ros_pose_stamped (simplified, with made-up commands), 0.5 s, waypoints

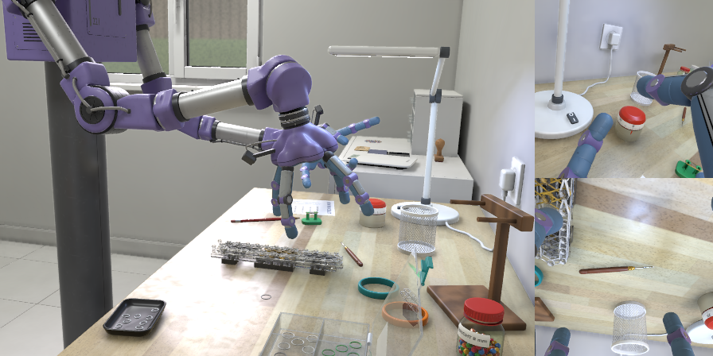R 726 -299 832, 29 5 -96, 47 86 19, 161, tips 0 -93 183, 116 0 176, 0 88 185, -116 0 176. L 754 60 895, 74 -66 6, -38 -35 86, 45, tips 0 32 179, 146 0 158, 0 -32 179, -146 0 157. Camera 840 -1340 1130, -21 95 -22, 98 22 2
right_pose: {position: {x: 0.7260, y: -0.2992, z: 0.8319}, orientation: {x: 0.255, y: 0.956, z: 0.064, w: 0.133}}
right_gripper: {position: 0.1611}
right_thumb: {thumb_x: 0.0000, thumb_y: -0.0929, thumb_z: 0.1833}
right_index: {index_x: 0.1164, index_y: -0.0002, index_z: 0.1761}
right_middle: {middle_x: -0.0004, middle_y: 0.0878, middle_z: 0.1846}
right_ring: {ring_x: -0.1158, ring_y: -0.0002, ring_z: 0.1762}
left_pose: {position: {x: 0.7536, y: 0.0596, z: 0.8950}, orientation: {x: 0.678, y: 0.103, z: 0.464, w: 0.560}}
left_gripper: {position: 0.0446}
left_thumb: {thumb_x: 0.0000, thumb_y: 0.0323, thumb_z: 0.1787}
left_index: {index_x: 0.1458, index_y: 0.0000, index_z: 0.1577}
left_middle: {middle_x: 0.0000, middle_y: -0.0319, middle_z: 0.1787}
left_ring: {ring_x: -0.1456, ring_y: -0.0001, ring_z: 0.1571}

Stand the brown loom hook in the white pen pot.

right_pose: {position: {x: 0.7258, y: -0.2992, z: 0.8318}, orientation: {x: 0.256, y: 0.955, z: 0.064, w: 0.133}}
right_gripper: {position: 0.1954}
right_thumb: {thumb_x: 0.0000, thumb_y: -0.1100, thumb_z: 0.1785}
right_index: {index_x: 0.1098, index_y: -0.0001, index_z: 0.1791}
right_middle: {middle_x: -0.0004, middle_y: 0.1099, middle_z: 0.1783}
right_ring: {ring_x: -0.1097, ring_y: -0.0002, ring_z: 0.1786}
left_pose: {position: {x: 0.7536, y: 0.0596, z: 0.8949}, orientation: {x: 0.677, y: 0.100, z: 0.466, w: 0.561}}
left_gripper: {position: 0.0448}
left_thumb: {thumb_x: 0.0000, thumb_y: 0.0324, thumb_z: 0.1787}
left_index: {index_x: 0.1460, index_y: 0.0000, index_z: 0.1574}
left_middle: {middle_x: 0.0000, middle_y: -0.0321, middle_z: 0.1784}
left_ring: {ring_x: -0.1456, ring_y: 0.0000, ring_z: 0.1570}
